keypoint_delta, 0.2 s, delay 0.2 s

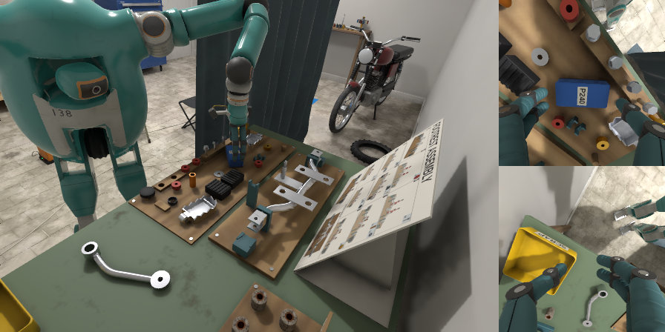R -424 377 293, 1 100 1, -1 -1 100, 43, tips 0 -31 146, 12 29 146, -12 29 147. L -4 446 740, 1 100 0, -21 0 98, 100, tips 0 60 145, 12 -58 147, -12 -58 147. Base. Camera 1346, 5 57 82, 100 -9 0

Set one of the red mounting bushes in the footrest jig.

R500500500500501496500501505t500500500i500500500m500500500 L500487500500499495498499504t500499500i500500500m500500500
